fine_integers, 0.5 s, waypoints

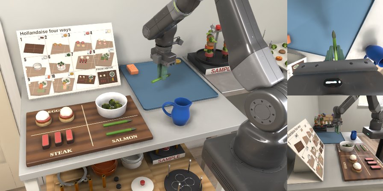R 577 102 103, 0 -1 -100, -94 -35 0, 12. Base. Camera -384 551 696, 78 -30 -55, -34 -94 3
57663,10169,10323,25782,-17890,71,1198,0,0,0

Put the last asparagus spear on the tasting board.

45465,26310,10253,23395,-20919,-24,1081,-15,-20,-1
